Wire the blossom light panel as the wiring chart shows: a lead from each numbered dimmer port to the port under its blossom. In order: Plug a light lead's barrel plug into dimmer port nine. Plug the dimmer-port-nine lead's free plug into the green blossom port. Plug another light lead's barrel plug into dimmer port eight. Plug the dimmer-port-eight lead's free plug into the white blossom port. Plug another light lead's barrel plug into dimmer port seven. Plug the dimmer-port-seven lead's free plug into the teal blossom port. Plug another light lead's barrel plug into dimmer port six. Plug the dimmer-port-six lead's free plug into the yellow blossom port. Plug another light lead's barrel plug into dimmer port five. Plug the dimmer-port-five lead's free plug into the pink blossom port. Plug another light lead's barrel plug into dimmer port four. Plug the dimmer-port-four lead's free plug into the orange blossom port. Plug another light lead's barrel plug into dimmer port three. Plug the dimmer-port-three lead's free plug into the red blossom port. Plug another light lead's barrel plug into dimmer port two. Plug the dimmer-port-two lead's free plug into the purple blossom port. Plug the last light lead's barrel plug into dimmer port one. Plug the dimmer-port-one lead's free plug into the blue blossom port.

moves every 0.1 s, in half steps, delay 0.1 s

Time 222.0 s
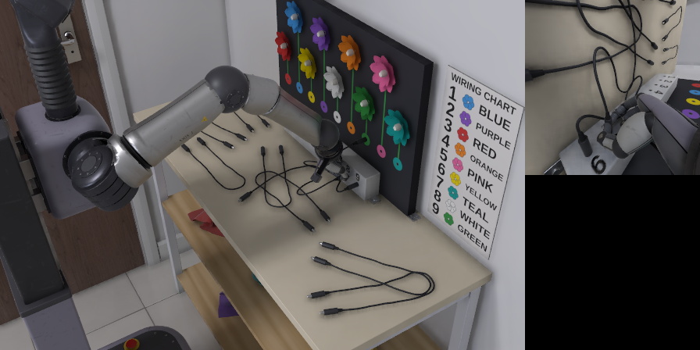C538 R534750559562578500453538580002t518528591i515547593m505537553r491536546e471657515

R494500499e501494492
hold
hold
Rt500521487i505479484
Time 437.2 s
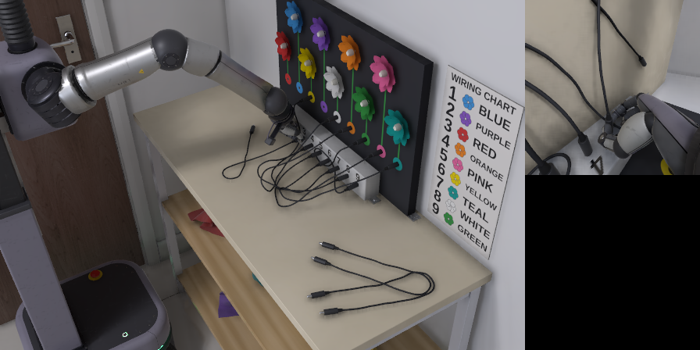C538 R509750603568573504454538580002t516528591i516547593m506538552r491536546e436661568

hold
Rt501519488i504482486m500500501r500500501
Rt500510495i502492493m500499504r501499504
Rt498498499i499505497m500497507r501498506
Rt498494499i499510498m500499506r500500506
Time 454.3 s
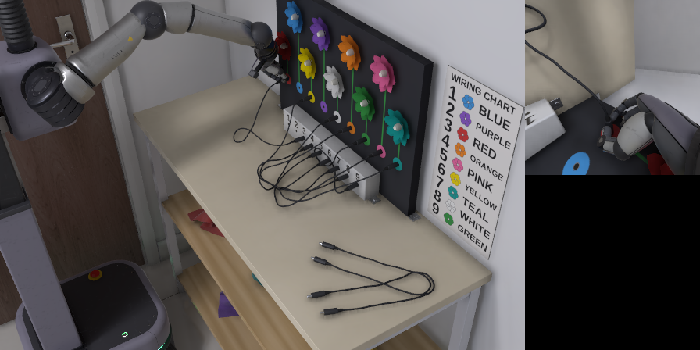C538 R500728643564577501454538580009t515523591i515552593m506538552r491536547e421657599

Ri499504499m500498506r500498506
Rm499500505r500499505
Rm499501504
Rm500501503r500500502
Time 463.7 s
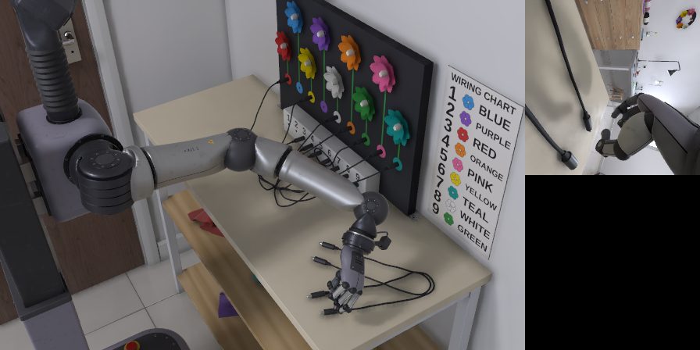C538 R518749459438578488512495401013t514521591i514558592m505536562r492534556e474696516

R498538502
R498532502
R498524502
R498518500
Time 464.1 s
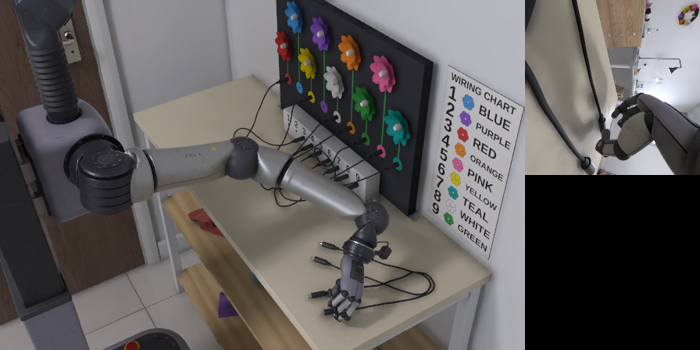C538 R518756459438577489510494401013t514521591i514558592m505536562r492534556e475699514

R498512500
R498506500
Rt501501500
hold
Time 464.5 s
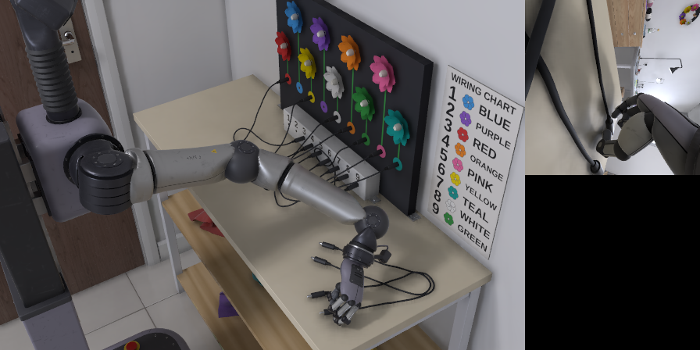C538 R518758459438578489510495401013t513521590i514558592m505536562r492534556e475700513

hold
Rt502504501i501495500
hold
Ri501495500
Rt501502500i500495500
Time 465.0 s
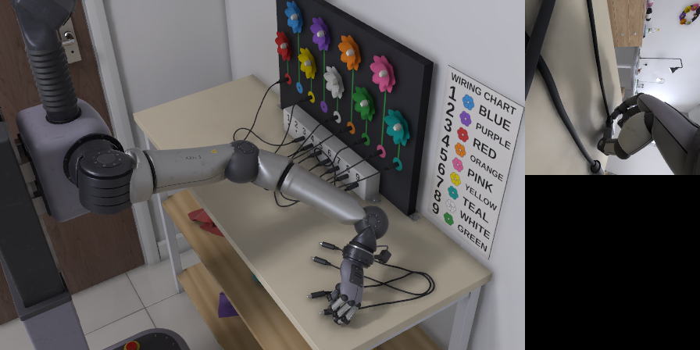C538 R518758459438578489510495401008t513524590i515553592m505536562r492534556e475700513

Rt501502500i500495500
Rt501502500i500495500
Rt501503500i500495500
Rt501503500i501495500
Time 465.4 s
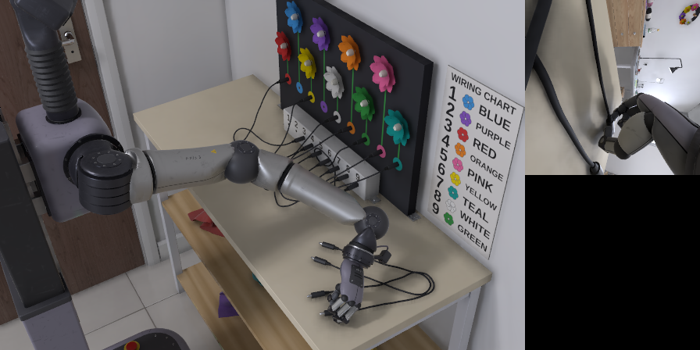C538 R518758459438578489510494401003t514527590i515549592m505536562r492534556e475700513

Rt501500500i500498499
Rt501503498i501495497m500500499r500500498
Rt502507496i502491495m500500497
Rt502509496i502491495r500500497
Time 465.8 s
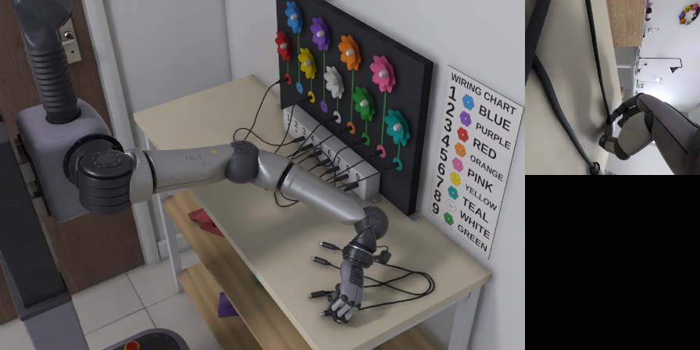C538 R517758459438578489510494401002t514528590i516548591m505536561r492534554e475700513

Rt502510496i502490495m500500497
Rm500500497r500500498
Rr500500498
Ri500490495m500500497r500500498
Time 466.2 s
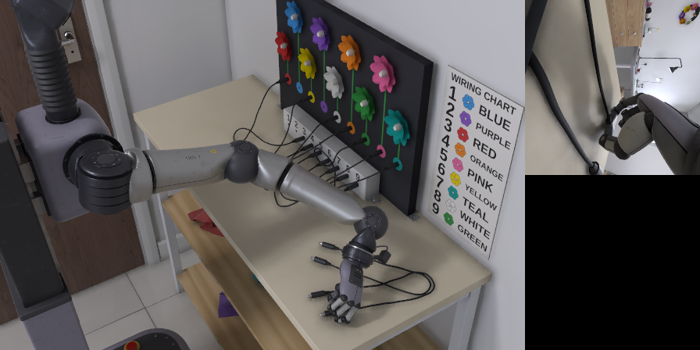C538 R517757459438578489510494401001t514528590i518548591m505536557r492534551e475700513

R501500504
R501494504m500500498r500500498
R501480504
R499458504m500501498r500501498
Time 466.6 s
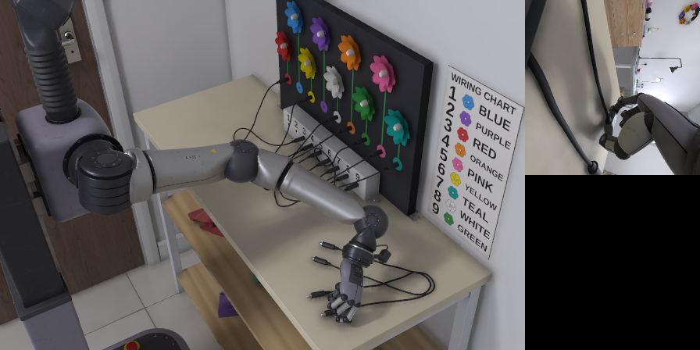C538 R518757459438578489510494401001t514528590i520547592m505537555r492534549e475699514

R497436504502504500500t502508496i498492495
R497426510501512496500t502504498i497495497r500501499
R499428520505528491500r500501499
R498438533506548485500i498496498
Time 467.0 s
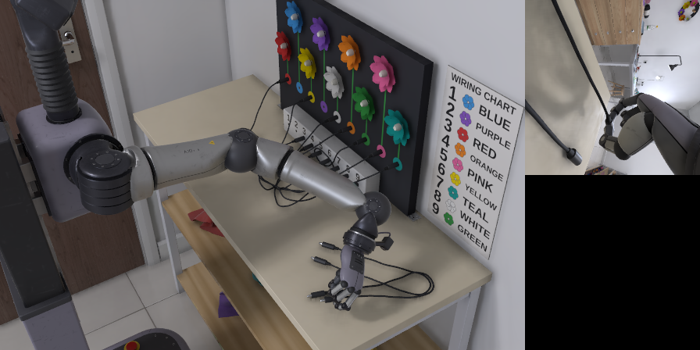C538 R518745461439579494504496400002t515527590i516547592m505537553r492535548e475692516

R500446542508564481500t502506498i500495498r500501499
R498454549507572477500t501507497i501494497
R499456551505576475500t501508497i501493496
R497456553503576473500t501509496i502492495
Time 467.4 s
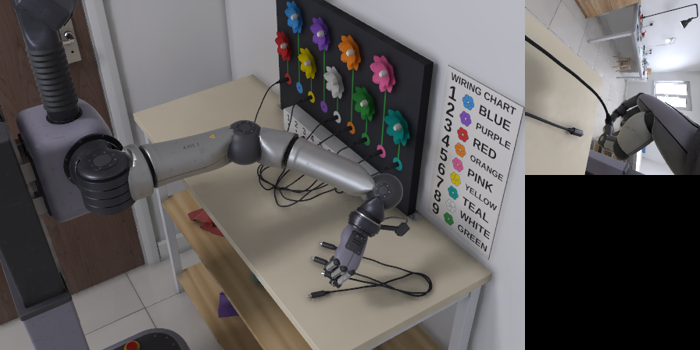C538 R518737469453586520464502407002t515527590i515547592m505537553r491536547e478685512

R499456553499576474500t501508497i501493496
R499456553497576474500t501509496i502492495e495448505
R499458553493578475500t501505498i501495497e491430505
R499458555491578477500i501496498e485420506
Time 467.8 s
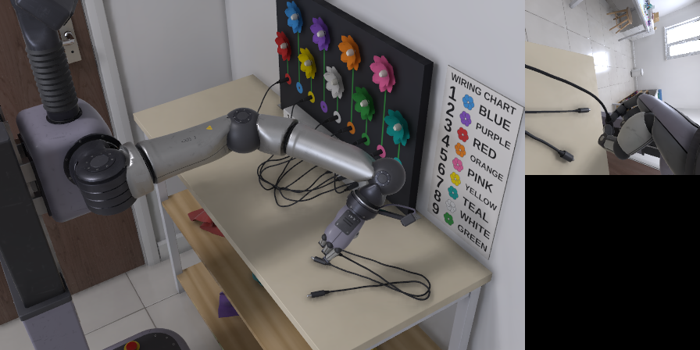C538 R519730479481592534427509433002t515528590i516547592m505537553r491536547e477676513

R499460555491578479500e481422507
R499464555494578483500t500504498e478430505
R499474555500578486500e481434496
R501484554511576490500e481446494
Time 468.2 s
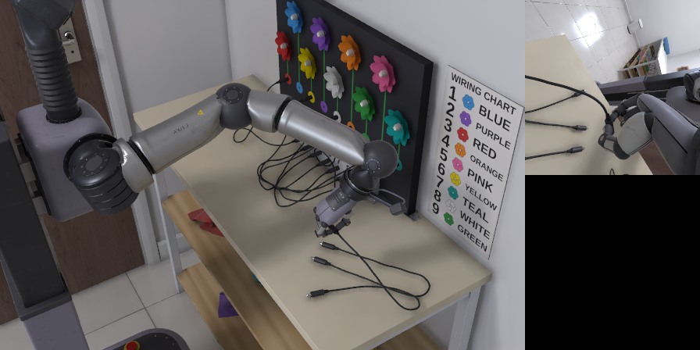C538 R521725489508594533405517473002t515527590i516548592m505537553r491536547e473663514

R501492554519574489500e484458498
R501496552521572489500e481464507
R501498554520572485500e472466520
R499496555520572483500
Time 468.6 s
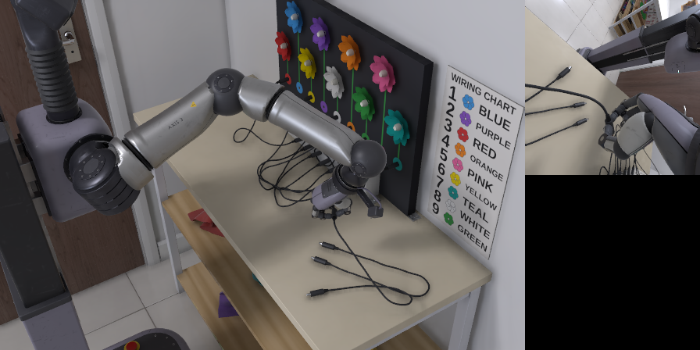C538 R522724498529589535405524518002t515527590i516548592m505537553r491536547e470656514

R499498555517572480500
R501498554515570478500t501505498i501495497
R501498552513566478500i500496497e446458533
R500496548509562479500t501504498e444448520
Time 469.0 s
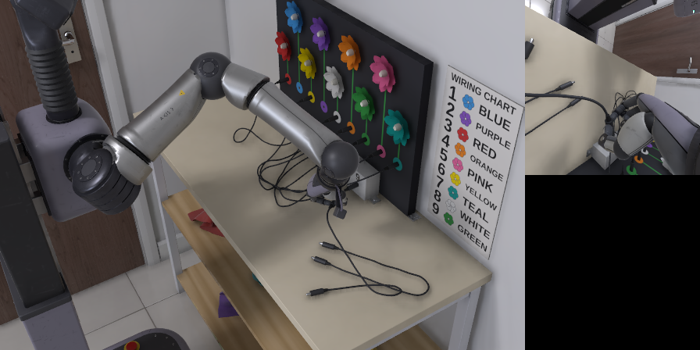C538 R523724507554580526425532558002t515527590i516547592m505537553r491536547e462650521

R500496542506554481500t500505498i500495497e449446509
R499498534502544484500t500506497i501494497e454456504
R499498526500532488500t500505498i501495498e466466501
R499498520501524492500t501504498e476476499
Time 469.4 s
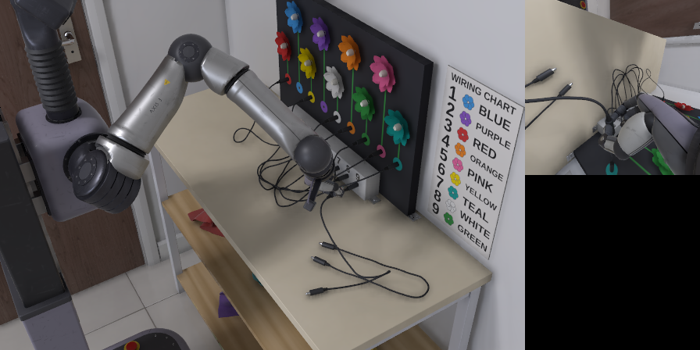C538 R524723513567574510448536577002t515527590i515548592m505537553r491536547e454642522

R500498512501514494500e486484498
hold
hold
R498498500500500500500
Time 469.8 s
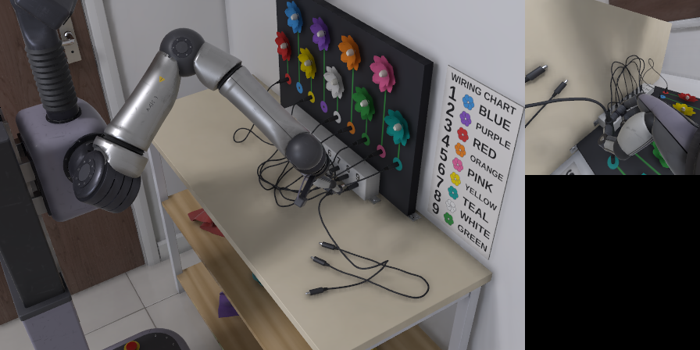C538 R524723514569572506454537581003t515527590i516547592m505537553r491536547e452640522

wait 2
Re501494492
Re501482478
Re503474465
hold
